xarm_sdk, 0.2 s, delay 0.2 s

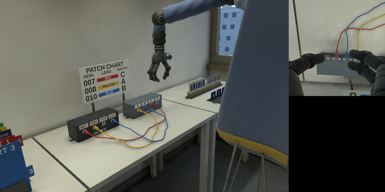R 772 -274 236, 0 0 -100, -1 100 0, 54, tips 0 -39 163, 15 38 165, -15 38 165. Base. Camera -127 712 565, 69 -65 -31, -69 -72 -5
arm.set_servo_cartesian([772.4, -274.2, 236.1, -179.9, 0.1, -179.5])
arm.set_gripper_position(303)
arm.move_thumb(0.0, -39.3, 163.3)
arm.move_index(15.2, 37.6, 165.0)
arm.move_middle(-15.2, 37.5, 164.8)
base.move(0.0, 0.0, 0.0)

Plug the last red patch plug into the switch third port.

finish()
